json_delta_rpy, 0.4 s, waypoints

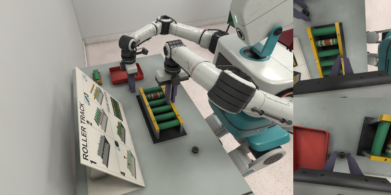R 488 -285 815, 0 0 -100, -4 100 0, 42. L 347 -80 876, -1 0 -100, -100 -4 1, 12. Base. Camera 588 497 1495, -16 -70 -70, -97 25 -3

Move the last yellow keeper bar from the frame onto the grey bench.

{"right": {"position": {"x": -2.9, "y": 18.3, "z": 54.6}, "rotation": {"roll": 0.0, "pitch": 0.0, "yaw": -7.4}, "grip": 0.21}, "left": {"position": {"x": -2.0, "y": 15.4, "z": 39.7}, "grip": 0.00}, "base": {"forward": -0.6, "left": 0.1, "turn_left": 0.0}}
